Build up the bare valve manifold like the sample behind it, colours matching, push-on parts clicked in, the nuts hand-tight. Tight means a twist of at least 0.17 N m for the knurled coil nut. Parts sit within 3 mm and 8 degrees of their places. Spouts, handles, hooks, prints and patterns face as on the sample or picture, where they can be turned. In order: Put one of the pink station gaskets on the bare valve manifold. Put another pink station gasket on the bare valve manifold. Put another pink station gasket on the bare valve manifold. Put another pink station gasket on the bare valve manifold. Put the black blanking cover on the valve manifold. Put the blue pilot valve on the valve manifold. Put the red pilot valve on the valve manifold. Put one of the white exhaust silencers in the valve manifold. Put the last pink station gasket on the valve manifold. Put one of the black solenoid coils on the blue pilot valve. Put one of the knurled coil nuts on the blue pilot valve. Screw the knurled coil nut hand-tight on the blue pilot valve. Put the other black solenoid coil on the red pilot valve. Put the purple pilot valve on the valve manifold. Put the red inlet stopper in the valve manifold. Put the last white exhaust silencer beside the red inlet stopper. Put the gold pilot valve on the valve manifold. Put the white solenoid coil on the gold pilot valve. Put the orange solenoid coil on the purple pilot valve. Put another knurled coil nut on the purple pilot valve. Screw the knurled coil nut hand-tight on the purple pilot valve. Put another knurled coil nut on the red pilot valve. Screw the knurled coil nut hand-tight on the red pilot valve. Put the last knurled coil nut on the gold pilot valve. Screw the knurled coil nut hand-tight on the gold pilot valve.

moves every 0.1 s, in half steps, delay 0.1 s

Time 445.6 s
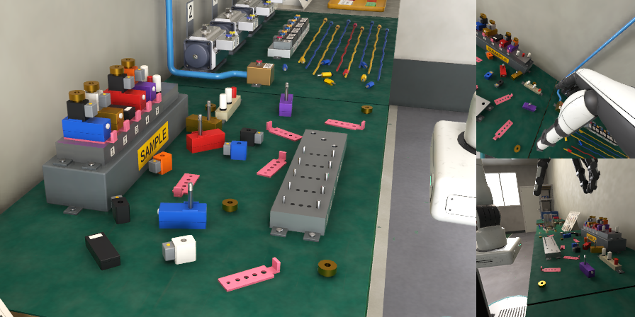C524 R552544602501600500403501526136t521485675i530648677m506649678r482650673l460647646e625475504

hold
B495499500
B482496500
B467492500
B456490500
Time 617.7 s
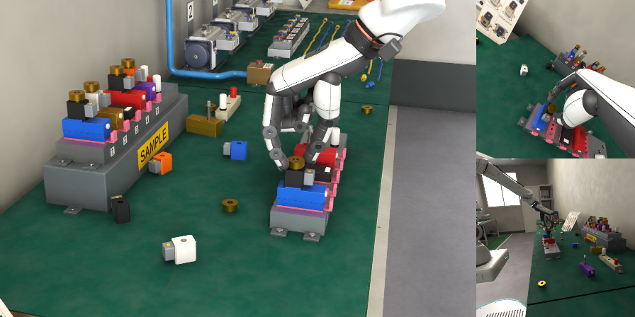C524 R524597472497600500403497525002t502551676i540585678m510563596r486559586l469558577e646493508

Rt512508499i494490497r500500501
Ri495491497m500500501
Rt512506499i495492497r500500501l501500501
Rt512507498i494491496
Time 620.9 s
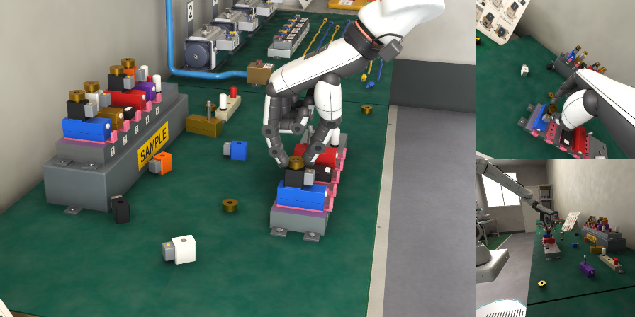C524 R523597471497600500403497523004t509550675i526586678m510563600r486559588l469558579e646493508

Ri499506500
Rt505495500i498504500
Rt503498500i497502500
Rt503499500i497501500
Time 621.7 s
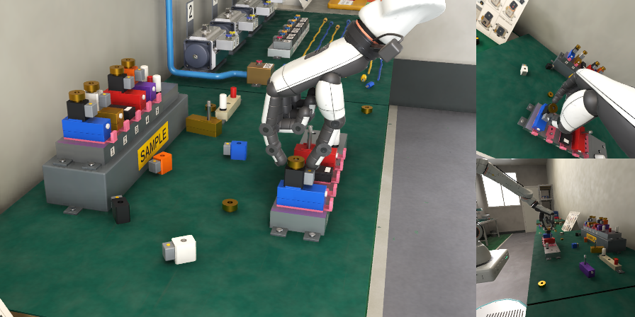C524 R524597472497600500403497524015t519542676i523592677m510563601r486558589l469558580e646493508

Rt502503501r500499504l501498504
R499498503t500504500i499497500
R498498504t500505500i500494500
Rt500505500i500494500
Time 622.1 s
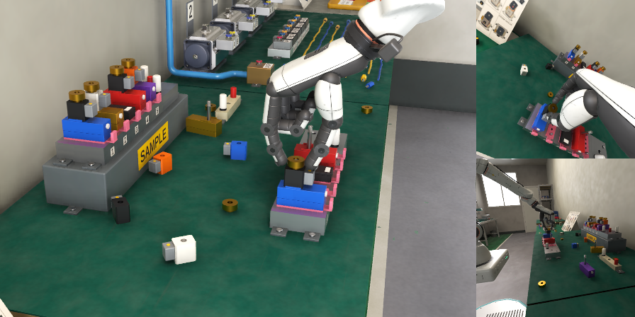C524 R524597472497600500403497524011t521544677i522591678m509562606r486557594l470555584e646493508

Rt500501500i500499500
Rt501510497i501492497m500500498r500500498l500500499
Rt502520494i503483494m500499495r500500496l500501497
R501500502500502500500t502529490i504474490r500500496l501501496
R500502500500510500500m500500495r500500496l501501496
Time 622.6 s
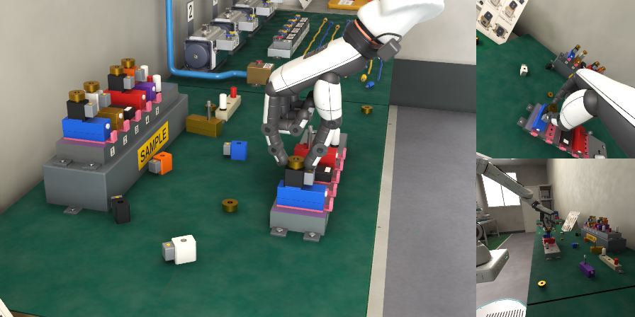C524 R523597472497600500403497524009t522545677i522588678m509562604r486557592l470555583e645493507

R498504501500516500500m500500495r500500496l501501496
R498504501500518500500t503528490r500500496
R499504503501518502500m500500496r500501496l500501497
R501504502501518502500m500500496r500501496l500501497
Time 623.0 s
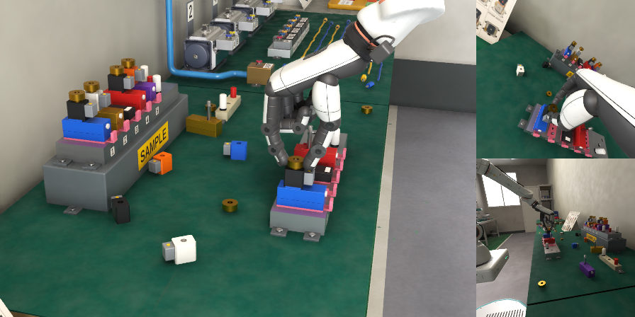C524 R523597472497600500405497532008t520545677i522587677m509562598r486557588l470557579e643493506

R501502502500518500500
R499502503500518500500t506528491m500500496r500501496l500501497
R499502503500518500500m500500496l500501497
R499502503502518499500
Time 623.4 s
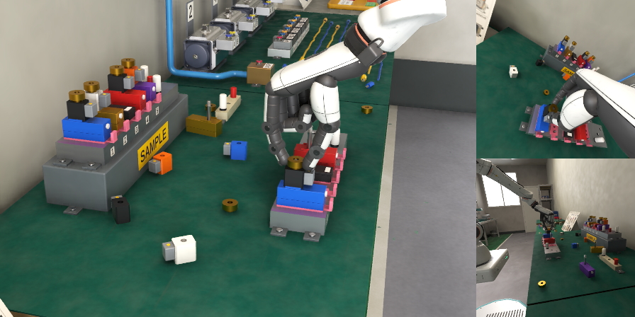C524 R523597472496600500411497545007t519546676i522587677m509562594r486558583l470558575e641493505

R500502504502520499500t508528491i504476492m500501497r499502498l500501499
R502502503500520500500
R502504503500518500500
R502504503500518500500t511528491m500501500r500502499
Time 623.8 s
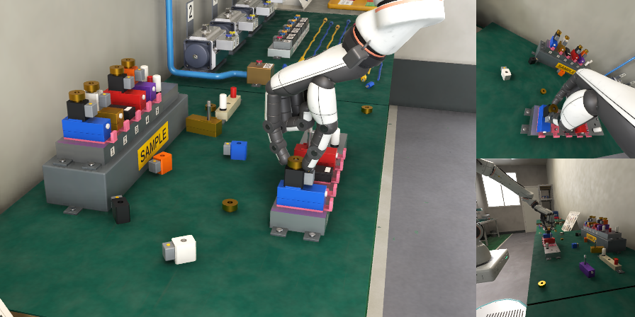C524 R523597472496600501418497557007t517546676i522586677m509563590r486559580l469559573e638494503

R502502503502520499500
R502502503502520499500
R502504503500518500500t513528491i503478492
R502504503500512500500
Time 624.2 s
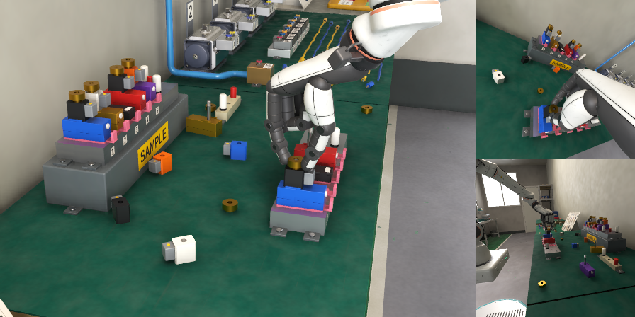C524 R523597471496600502428496569007t515546676i523585677m509564589r486561579l469560572e635494501

R502502503499510498500t516528491
R502502503501508497500
R501500502501496502500
hold
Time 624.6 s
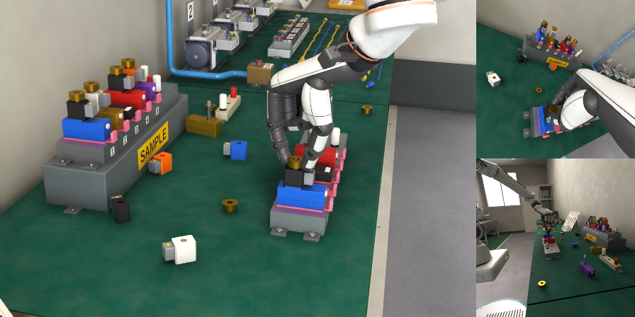C524 R523597472497600501433497574007t515547676i523585677m509564589r486561579l469560572e633495499

Rt517528490
hold
Rt517528490
R501498502t509514497i501489497
Rt499500500i500499500
Rt500499500i500501500
R501498502t501498500i500501500
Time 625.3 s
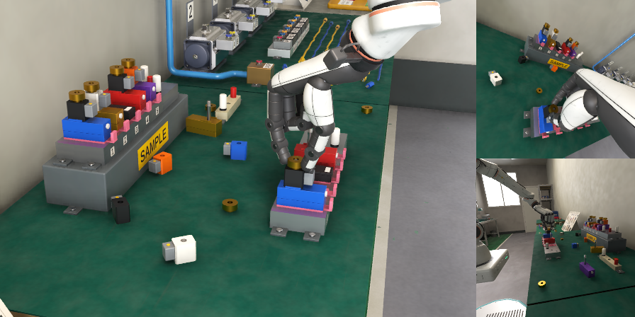C524 R523597471496600502430496571008t514546676i523586678m509564589r486561579l469560572e634494500

Rt502498500i500502500
R501496502t502498500i500502500
Rt504494500i499507500m500498504r500498505l501497503
Rt504495500i498506500m500497506l500498504
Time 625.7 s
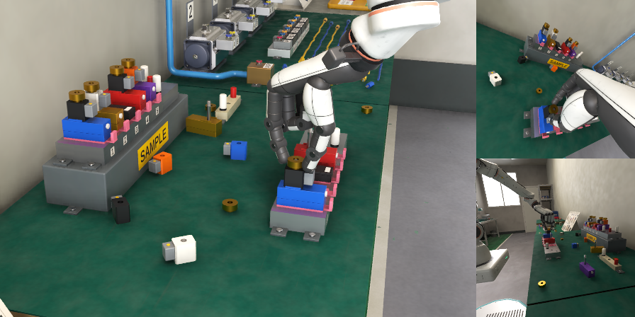C524 R523597471496600502430496572012t515543676i523588678m509564589r486561579l469560572e634494500

Rt504497500i498504500m500498512r500497510l501497508
Rt503500500m499500511r500499506l500500505
Rr500500505l501499503
R501490502t502494500i500506500m500500503r500500503l500500502
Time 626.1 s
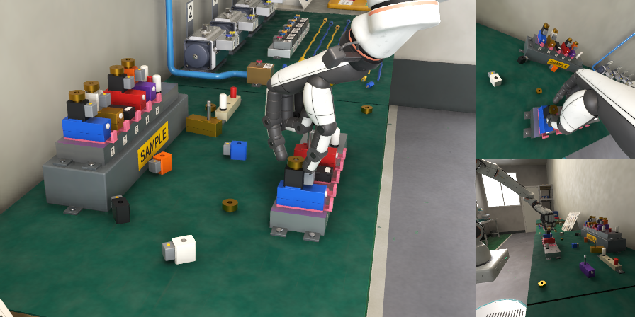C524 R523597471496600502431496572018t520539676i522594678m509561600r486558588l469556580e634494500

R499476503t501491500i500508500m500501503l500500502
R485466502501494497500r500500503l500500502
R458464500502482496500r500499502l501500502
R429476499504470495500r500499502
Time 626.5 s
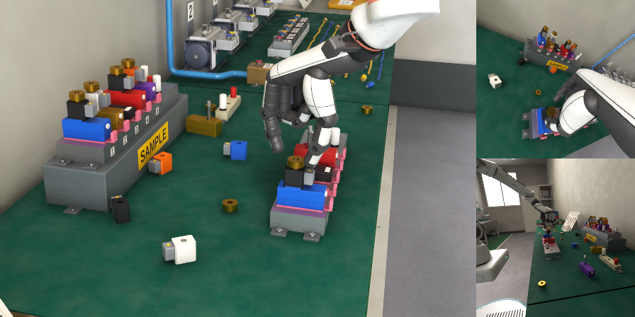C524 R522593471496600502429496571029t521531676i522602678m509562605r486558592l469556582e634494501

R408498500507458493500i500501500l501500502
R401518500509450492500t500500501l500499502
R401528500508448495500l500499501
R403530499509448499500
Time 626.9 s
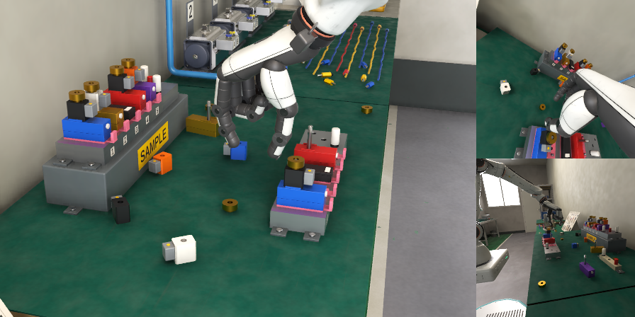C524 R504592471502600507412498547032t521530676i522603678m509562606r486557594l470556584e623497497

R407528499510448501500
R409528498510448501500
R410528499510450501500
R408530500509450504500
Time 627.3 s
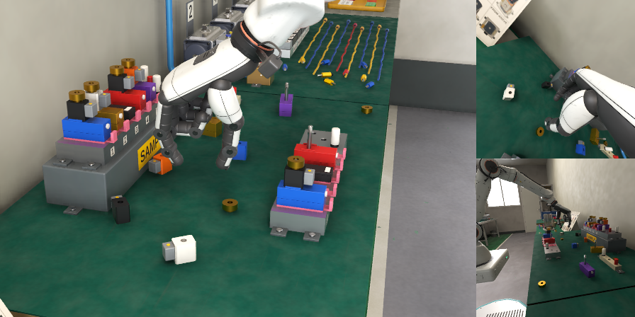C524 R483599471502599517400500510031t521530677i522603678m509562606r486557594l470555585e609503495

R405532498509448504500
R410532499508454505500
R423532501506462506500
R444528502504474507500
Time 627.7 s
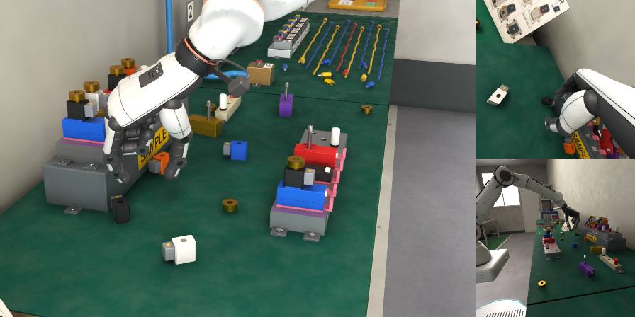C524 R463606470496597525404503473031t521530677i522603678m509562606r486557594l470555585e593514494

R466524502501484506500
R486516500
R497506499
hold
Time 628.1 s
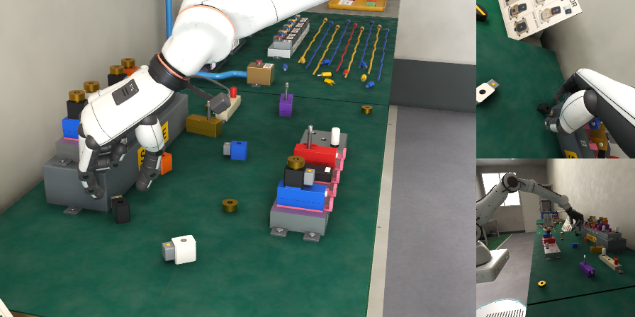C524 R454611471490596526408502460031t521530677i522603678m509562606r486557594l470555585e586520495

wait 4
R503496501
hold
hold
hold
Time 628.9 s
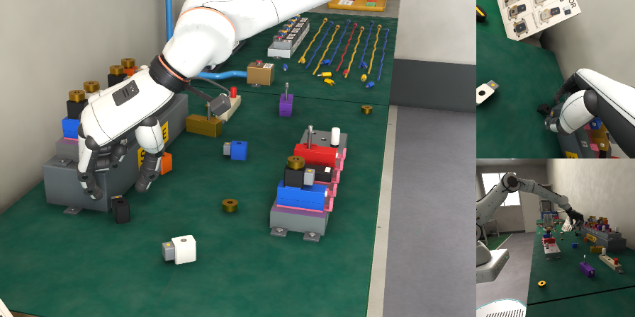C524 R454611470490596526408501461031t521530677i522603678m509562606r486557594l470555585e586520495

R501508502500498500500t500506500i499496500
R501520502
R503526501t500506500i500495500
R503522501t500504500i500495500
R503516501i500495500
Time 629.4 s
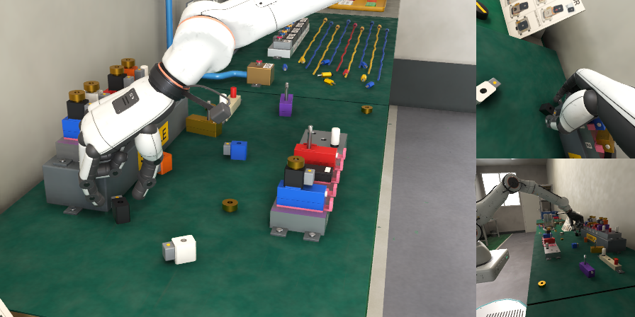C524 R454615470490596526408501460024t521536677i521600678m509562605r486557594l470555585e585521495

R501512502t500505499i500495499m500500499
R501506502t501516496i502485496m500500496r499501497l501501497
Rt500499500i500499500m500500501r499500500l501500500
Rt500496501m500500502r500500501
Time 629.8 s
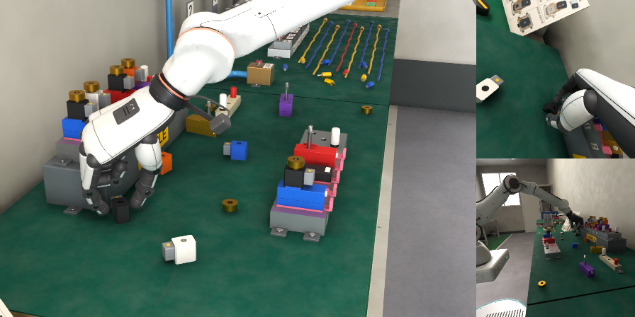C524 R454619470490596526408501460013t522543676i522592677m509562604r486557593l470555584e584522494

Rt499491502i498507502
Rt500500501i499500501
Rt500506500i500496500
Rt500508500i500494500
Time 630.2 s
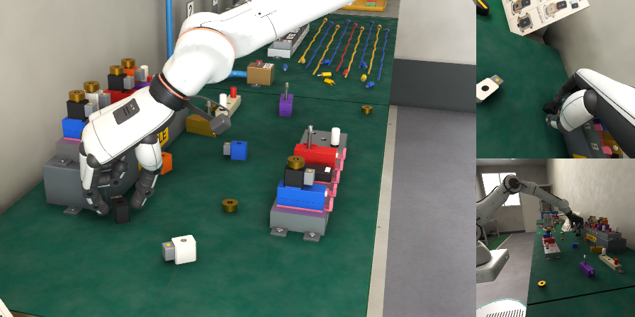C524 R453619470490596526408501460019t521538677i522595678m509562606r486557594l470555584e584522494

Rt500507500i500494500
Rt500505500i500494500
Rt500500499i501494500
Rt500503499i501496499
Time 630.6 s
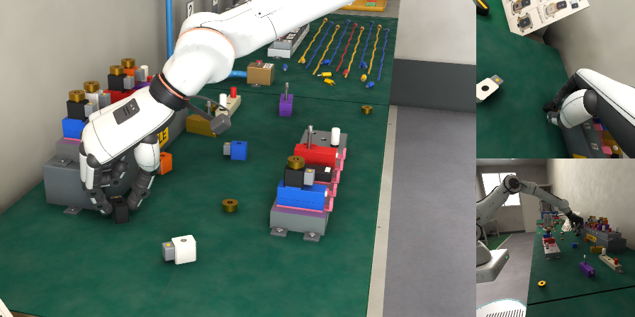C524 R454619470490596526408501460008t521546677i522589678m509562606r486557594l470555584e584522494

Rt501511497i502490497m500500497r500500497l500501498
Rt502519495i502485495m500499495r500500496l501500496
Rt502521494i503483494r500500496
Ri503482494m500500495r500500496l501501496
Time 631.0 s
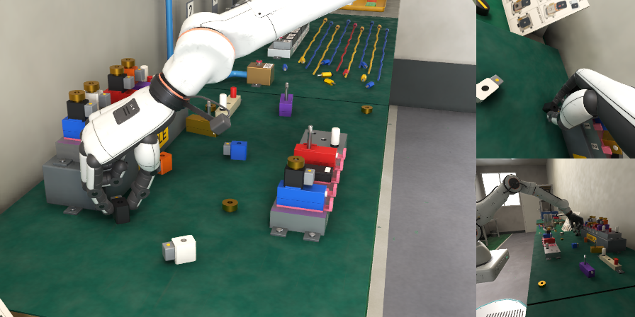C524 R454619470490596526408501460006t522547677i522586678m509562603r486557591l470556583e584522494

Rm500500495r500500496l501501496
Rt502520494i502482494r500500496
Rm500500496r500501496l500501497
Rm500500496r499501496l500501497
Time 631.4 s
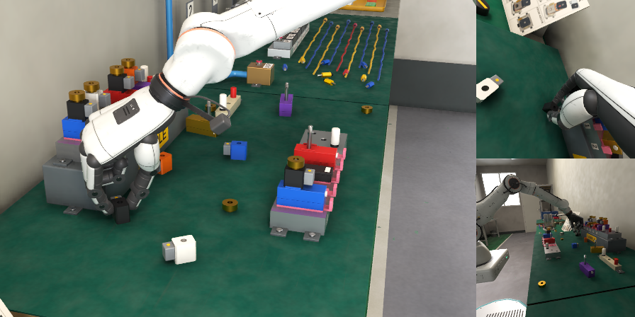C524 R454619470490596526408501460005t522548677i523586678m509562597r486557587l471557578e584522494

R503494501
R503484501m500500496r499501496l500501497
R503468501
R501446502m500501497r500502498l500501498
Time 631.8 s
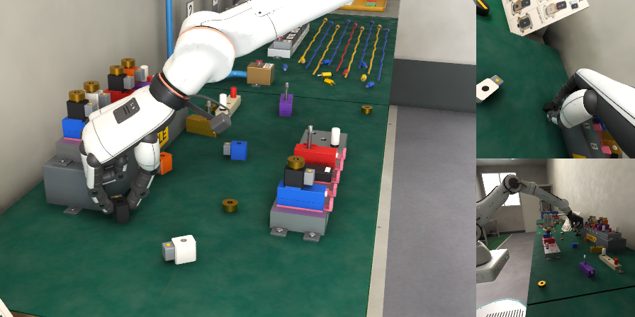C524 R454618470490596526408501460005t522548677i522586678m509562593r486558582l470558575e584521494

R504426502
R510406505500504500500m500502498r500502499l500501499
R524396511500514500500
R546416521500532500500
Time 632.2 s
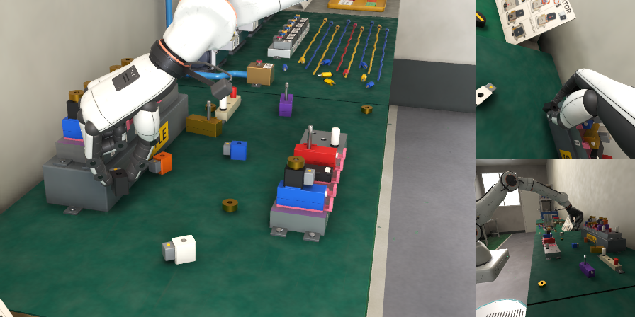C524 R454603471489596526408500461006t522548677i522586678m509563590r486559580l469559573e588517495

R564448531500546500500
R571474534502554499500
R569484535502556499500
R567492532502556499500
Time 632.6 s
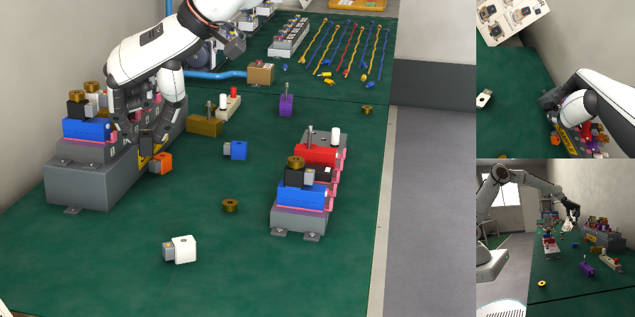C524 R466590477497596527400499490006t522548677i522586678m510564589r486560580l469560572e599509495

R563494534503556498500
R562494532503556498500
R560494531503556498500
R561496530502554496500
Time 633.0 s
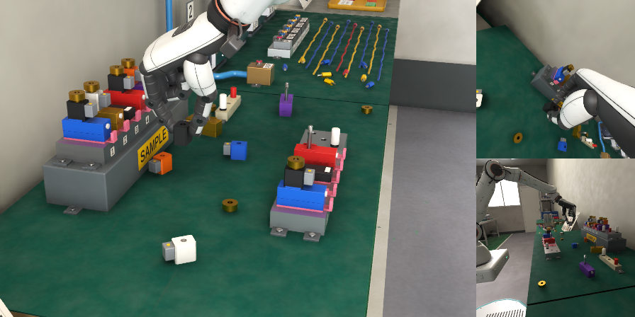C524 R480588483506597525405498532006t522548677i522586678m510564589r486560580l469560572e605505494

R560498531502554496500
R560496531503556498500
R560494531502556496500
R560494531502556496500
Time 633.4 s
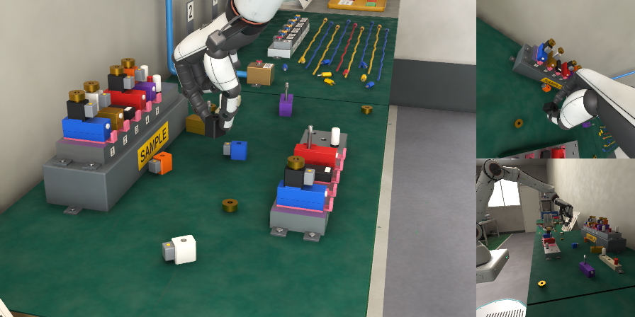C524 R493588490515597520426498567006t522548677i522586678m510564589r486560580l469560572e606505494

R559496534502556496500
R561498533502554496500
R563496534502556496500
R564496535502556496500
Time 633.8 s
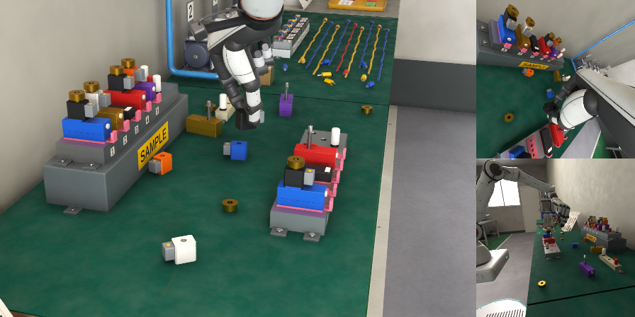C524 R506587496522597512459498591006t522548677i522586678m510564589r486560580l469560572e606505494

R567496536500556496500
R571496538500554496500
R571496538502552496500
R564500535502546496500
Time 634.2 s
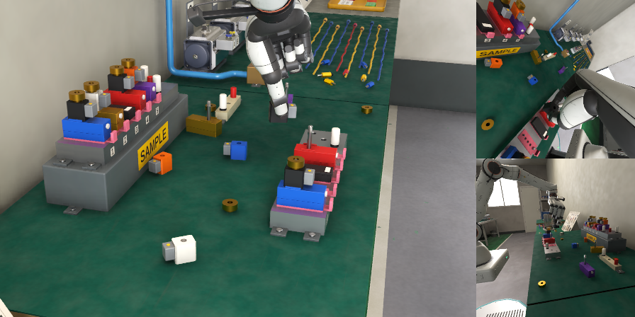C524 R520586503525597501499499600006t522548677i522586678m510564589r486560580l469560572e607504497

R557504531501540494500
R543510523501528494500
R528514515501516497500
R514510508501508497500
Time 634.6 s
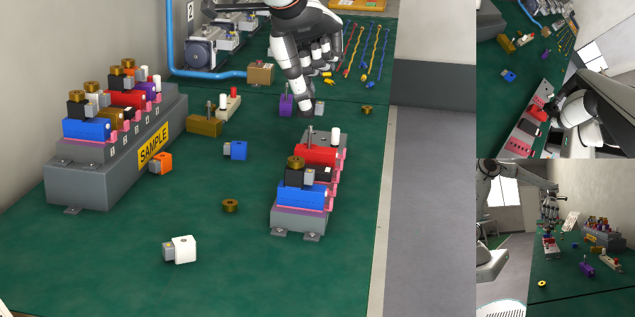C524 R531587508525597494527498596006t522548677i522586678m510564589r486560580l469560572e609502500

hold
hold
hold
hold
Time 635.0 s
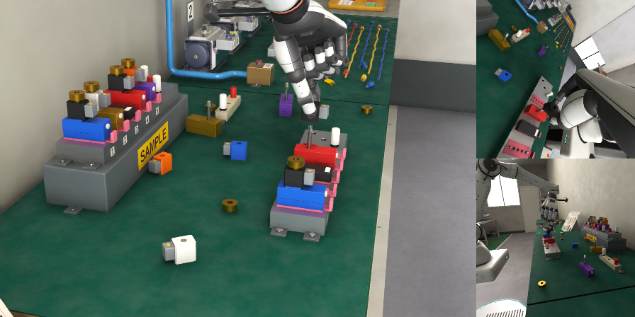C524 R533588509526596494531498595006t522548677i522586678m510564589r486560580l469560572e609502501

hold
R504508502500496500500
R504518502500492500500
R501518502
R501514502501498502500
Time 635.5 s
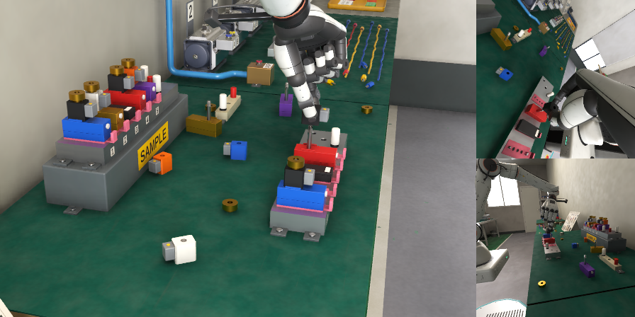C524 R533590509527596495528498596006t522548677i522586678m510564589r486560580l469560572e609502501

R504520502
R503524501
R501526502
R501526502
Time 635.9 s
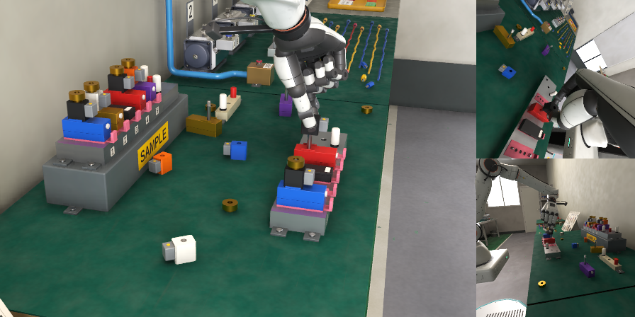C524 R533595509526596495527497596006t522548677i522586678m510564589r486560580l469560572e608503500

R504524502t503520493r499501499
R504518502
R501512502
R501510502
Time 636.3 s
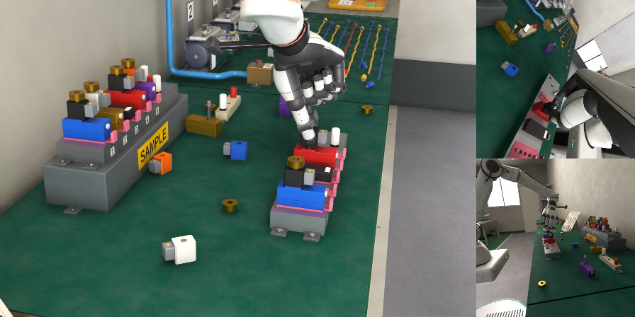C524 R533601509526596496527497596006t522548676i522586678m510564589r485561579l469560572e607503500

hold
hold
R501494502
R501482502
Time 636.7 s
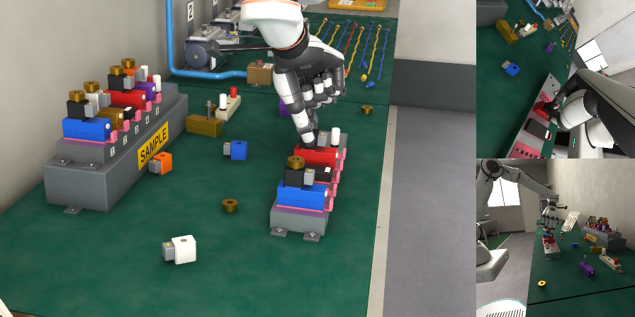C524 R533602509526596495527497596006t522548676i522586678m510564589r485561579l469560572e606504500

R503474501
R503470501
R501472502
R501472502
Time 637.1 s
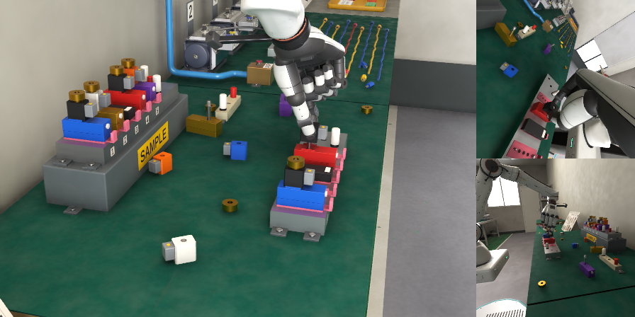C524 R533597509526596495527497596006t522548676i522586678m510564589r485561579l469560572e608503500

R501472502
R504472502
R502474503
R501476502
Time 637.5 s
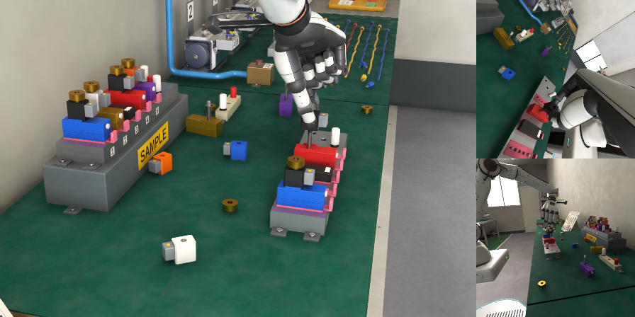C524 R533592509526596495527497596006t522548676i522586678m510564589r485561579l469560572e609502501

hold
R503496501
hold
R503498501
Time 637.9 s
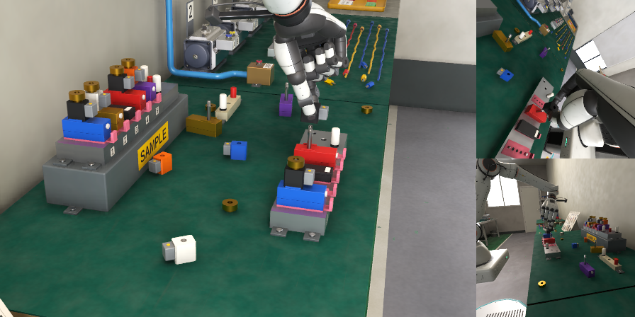C524 R533589509526596495527497596006t522548676i522586678m510564589r485561579l469560572e610502501

R503498501500498500500
R503506501499494498500
R503514501501490497500
R503516501
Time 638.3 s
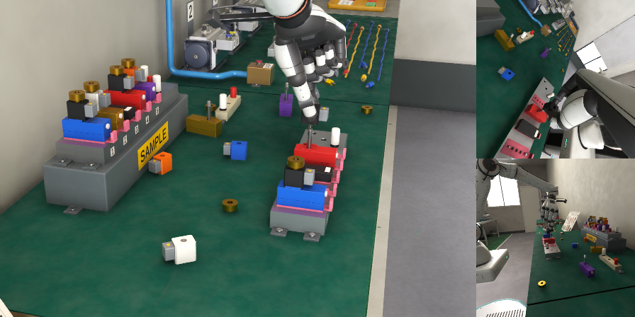C524 R533590509527596496524497597006t522548676i522586678m510564589r485561579l469560572e610502501

R503514501
R503518501
R501524502
R501528502
